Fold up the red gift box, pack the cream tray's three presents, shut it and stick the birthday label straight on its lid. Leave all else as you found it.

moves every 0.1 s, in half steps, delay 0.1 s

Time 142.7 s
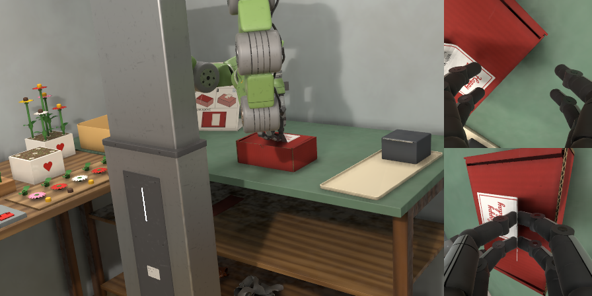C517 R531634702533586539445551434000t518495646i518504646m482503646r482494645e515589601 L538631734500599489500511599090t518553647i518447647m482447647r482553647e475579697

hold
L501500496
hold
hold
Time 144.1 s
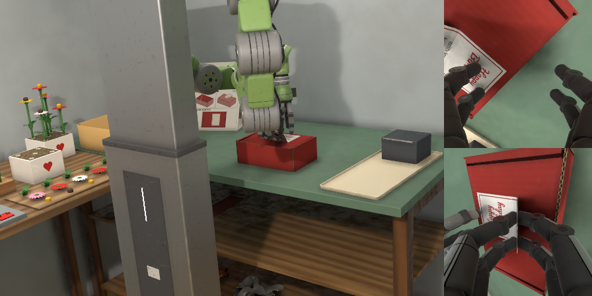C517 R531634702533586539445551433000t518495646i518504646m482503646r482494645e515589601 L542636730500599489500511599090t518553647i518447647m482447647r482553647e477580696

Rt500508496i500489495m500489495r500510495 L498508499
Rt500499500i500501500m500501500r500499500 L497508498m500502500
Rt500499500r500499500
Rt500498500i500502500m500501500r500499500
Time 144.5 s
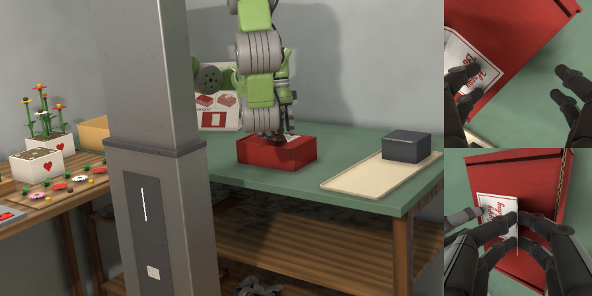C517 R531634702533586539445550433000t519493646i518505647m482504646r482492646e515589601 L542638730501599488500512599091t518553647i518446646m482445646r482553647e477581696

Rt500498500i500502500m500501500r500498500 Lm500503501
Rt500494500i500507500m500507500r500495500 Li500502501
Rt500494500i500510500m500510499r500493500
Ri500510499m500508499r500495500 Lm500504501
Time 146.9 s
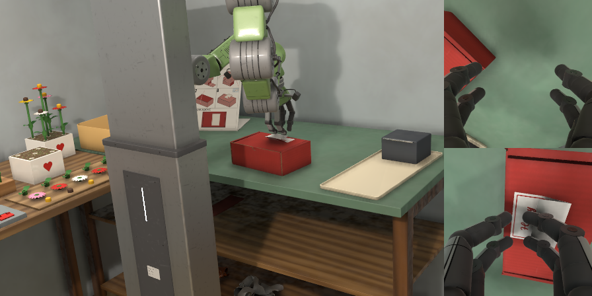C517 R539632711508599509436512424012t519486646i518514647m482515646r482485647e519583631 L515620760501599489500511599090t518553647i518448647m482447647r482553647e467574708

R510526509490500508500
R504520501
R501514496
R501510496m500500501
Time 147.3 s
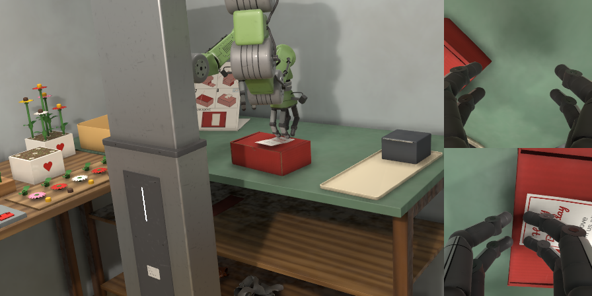C517 R541636714500600500436500423013t519486646i518514646m482514646r482485647e522581639 L513619762501599489500511599090t518553647i518448647m482447647r482553647e467573709

R501498496500500500500
R498484492i500502502
R475486466m500502501
R451498440m500501500
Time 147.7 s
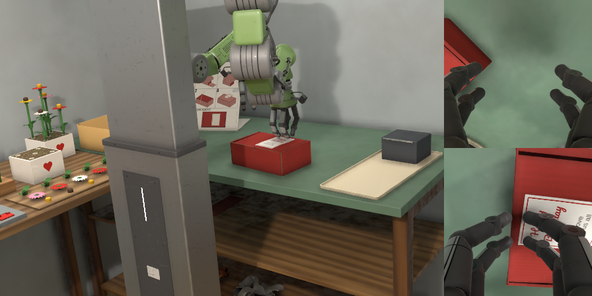C517 R541635713500600500436500423013t519486646i518514646m482514647r482485647e522581639 L513620762500599489500511599090t518553647i518448647m482447647r482553647e467573709

R462514453
R486520481
R498514496
R501510498i500500499m500499500
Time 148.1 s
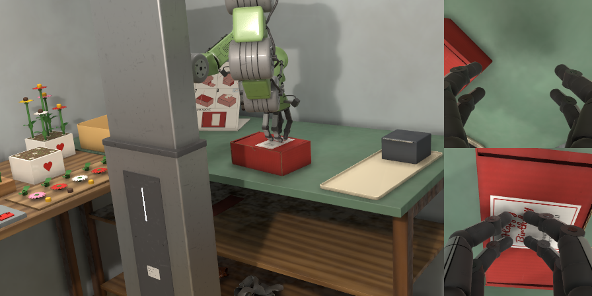C517 R534636705501600501436501423013t519486646i518514647m482515647r482485647e519583630 L513619761501599490500510599090t518553647i518448647m482447647r482553647e467573709

R501498498r500501500
R498484496
R490486486t500500501
R481498478i500500501
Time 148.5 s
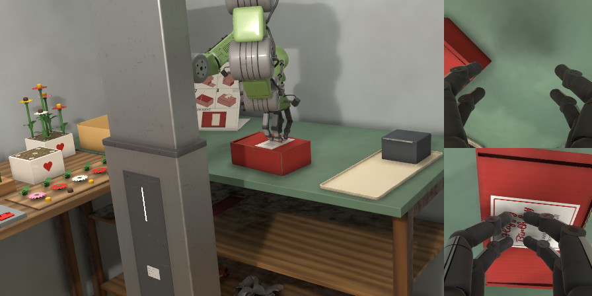C517 R534635705500600500436500423012t519486646i518514646m482514647r482486647e519583630 L513620762500599489500511599090t518553647i518448647m482447647r482553647e467573709

R486514481
R496520492
R500514500
Rr500499500
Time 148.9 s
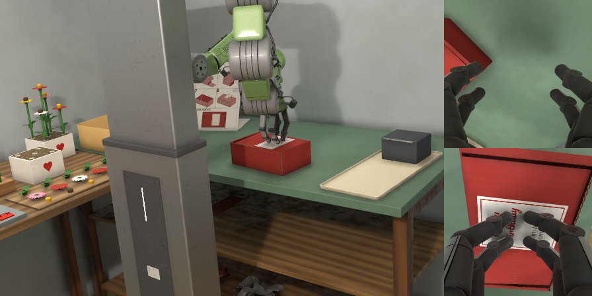C517 R532636702501600501436501423012t519487646i518515647m482514647r482486646e518584627 L513619762501599489500511599090t518553647i518448647m482447647r482553647e467573709

R499496497t500498501
R502478497t500495501i500502500m500503500r500496501
R516450491t500491500i500507500m500507500r500492501
R528434480t500498500i500502500m500502500r500498500
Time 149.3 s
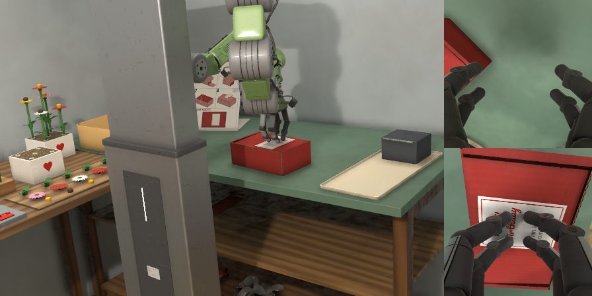C517 R532635702500600500436500423014t519485647i518515647m482514647r482485646e518583627 L513620762500599489500511599090t518553647i518448647m482447647r482553647e467573709

R546440468t500495500i500506500m500506500r500495500
R561452459t500499500i500502500m500502500r500498500
R574462456t500493500i500508500m500508500r500492500
R580468453t500499500i500502500m500502500r500498500
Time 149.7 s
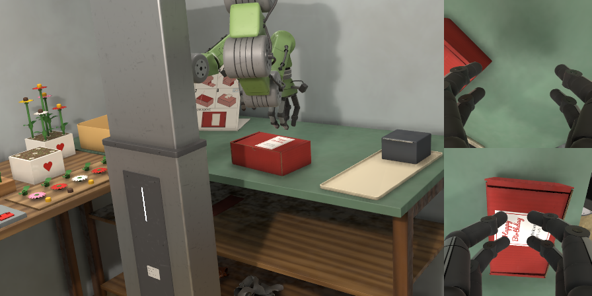C517 R542622696500600501436501423025t519479647i518520647m482520647r482480647e519579624 L513619762501599489500511599090t518553647i518448647m482447647r482553647e467573709

R584470451t500494500i500506500m500506500r500494500
R577472453t500491500i500509500m500510500r500491500
R545482470
R515494488e503486499 Le502502501
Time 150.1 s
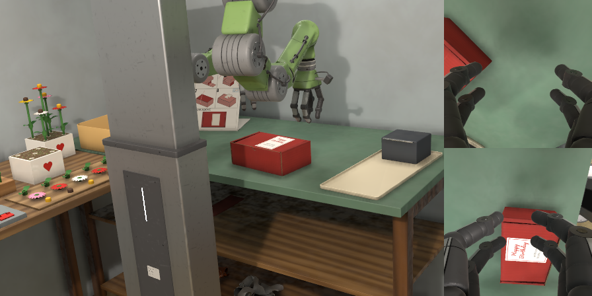C517 R559615686500600501436500423037t519473647i518526647m482526647r482474647e522574621 L513620762500599489500511599090t518553647i518448647m482447647r482553647e467573709

hold
R497498501
hold
R493500500t500504500i500496500m500497500r500504500
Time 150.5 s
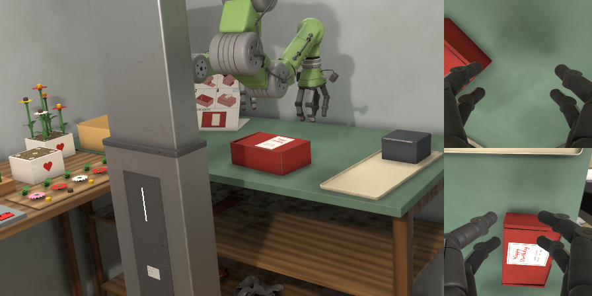C517 R561615685500600500436500423049t519467647i518532647m482533647r482468647e522572621 L513620762500599489500511599090t518553647i518448647m482447647r482553647e467573709

R466508511500504500500t500509500i500491500m500491500r500509500
R435518524500508500500t500513500i500487500m500488500r500513500
R422522529500508500500t500513500i500487500m500487500r500513500
R419520530500508500500t500506500i500492500m500488500r500508500
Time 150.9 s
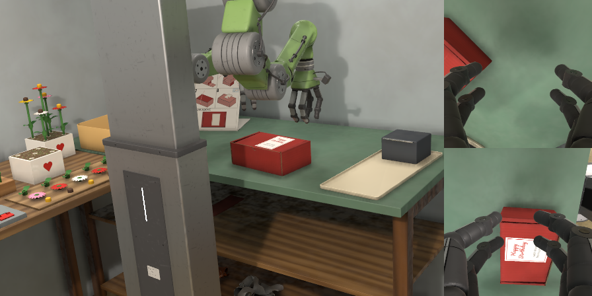C517 R554617688500600500433500425034t519475647i518525647m482527647r482474647e521574621 L513619762500599489500511599090t518553647i518448647m482447647r482553647e467573709

R419520530500508500500t500506499i500493499m500494499r500506499
R422522529502506501500t500502499i500498499m500498499r500502499
R433524525502506501500t500506498i500492497m500495497r500508497
R445528521502506501500t500502500i500498500m500498500r500502500
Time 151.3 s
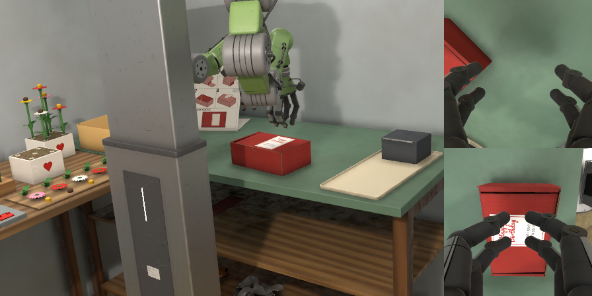C517 R537622695501600500429500429016t519484647i518516647m482517646r482483647e518578622 L513620762500599489500511599090t518553647i518448647m482447647r482553647e467573709

R462534513t500503499i500495499m500496499r500504499
R478538507502502501500t500507498i500490497m500490497r500509497
R489542502t500499500i500501500m500501500r500499500
R496544499i500504502m500502502r500497502
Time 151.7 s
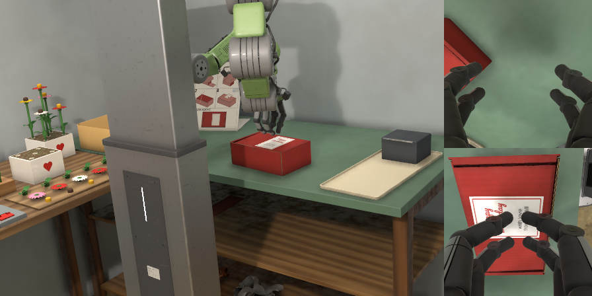C517 R528629699501600500427501431007t519488645i518511645m482512645r482488645e517582624 L513620762500599489500511599090t518553647i518448647m482447647r482553647e467573709

R499536497t500495502
R499526497
R501512498i500501500r500499500
R499508497
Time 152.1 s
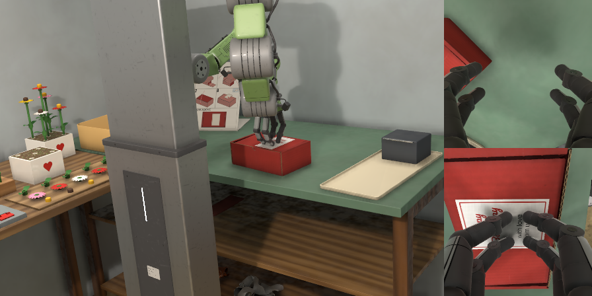C517 R527637699501600501427501432011t519486646i518514647m482514647r482487646e517585623 L513619762500599489500511599090t518553647i518448647m482447647r482553647e467573709

R499494497i500501500r500498501
R499482494m500501500
R489484488
R480498479
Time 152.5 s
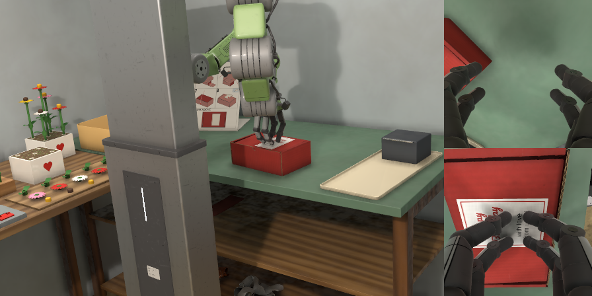C517 R527635699500600500427501432013t519485647i518514647m482514647r482486647e517584623 L513620762500599489500511599090t518553647i518448647m482447647r482553647e467573709

R485514483
R494520494
R498514499
R499506497r500499500
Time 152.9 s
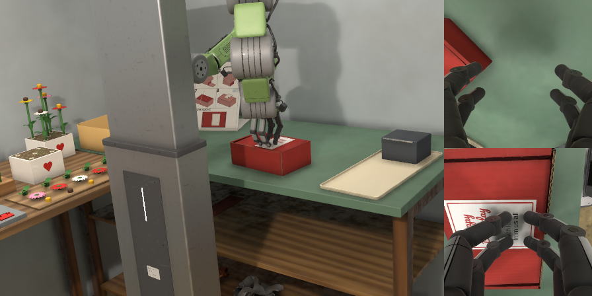C517 R525637696501600501427501431013t519486646i518515647m482515647r482486646e516585620 L513619762500599489500511599090t518553647i518448647m482447647r482553647e467573709

R499494497
R501476496t500496500i500503500m500503500r500496500
R515446486t500492500i500507500m500507500r500492500
R529430471t500497500i500503500m500502500r500497500
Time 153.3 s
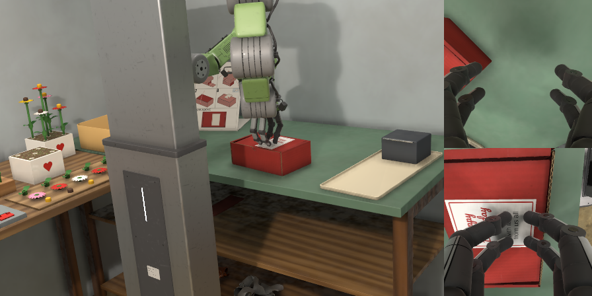C517 R525635696501600501427501431014t519485647i518515647m482515647r482485646e516585620 L513620762500599489500511599090t518553647i518448647m482447647r482553647e467573709

R546434454t500494500i500506500m500506500r500494500
R561446442t500498500i500503500m500503500r500497500
R571456437t500492500i500509500m500509500r500492500
R578460432t500498500i500503500m500503500r500497500
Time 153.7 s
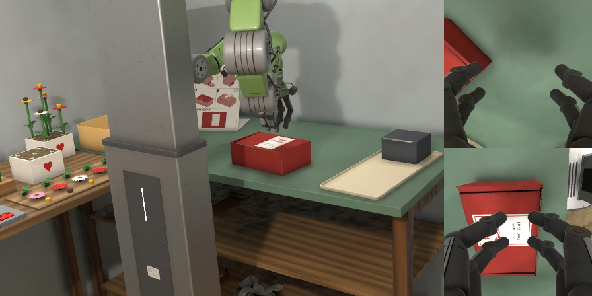C517 R534621687500600501427501431027t519478646i518521647m482521647r482479646e516579614 L513619762500599489500511599090t518553647i518448647m482447647r482553647e467573709

R579464430t500494500i500507500m500507500r500493500
R571466434t500490500i500510500m500510500r500490500
R545478458t500487500i500513500m500513500r500487500
R516492484
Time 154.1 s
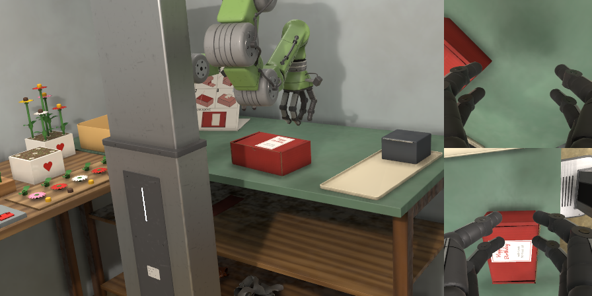C517 R550613673500600501427501431041t519471647i518528647m482528647r482472647e514573608 L513620762500599489500511599090t518553647i518448647m482447647r482553647e467573709

hold
Rt500499500i500502500m500502500
hold
hold
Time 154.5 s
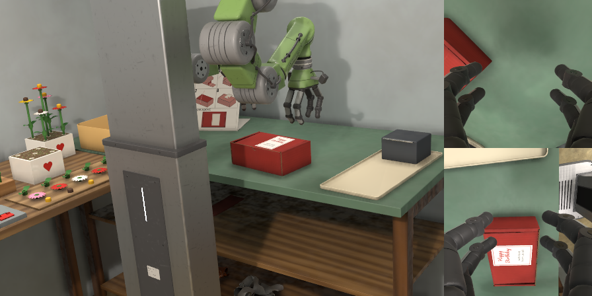C517 R553612671500600500427501431060t519462647i518538647m482538647r482462646e514572608 L513620762500599489500511599090t518553647i518448647m482447647r482553647e467573709

hold
hold
hold
hold
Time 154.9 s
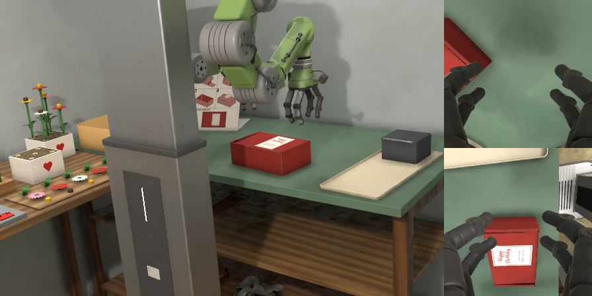C517 R553612671500600500427501431060t519462647i518538647m482538647r482462646e514572608 L513619762500599489500511599090t518553647i518448647m482447647r482553647e467573709

hold
hold
hold
hold
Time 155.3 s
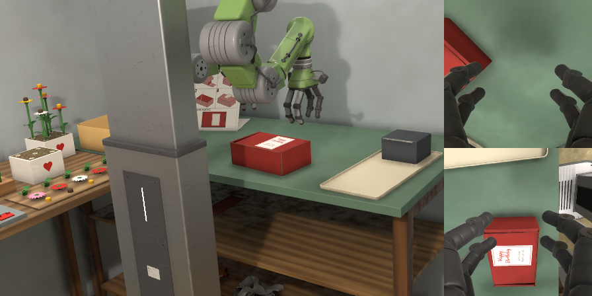C517 R553612671500600500427501431060t519462647i518538647m482538647r482462646e514572608 L513620762500599489500511599090t518553647i518448647m482447647r482553647e467573709

done
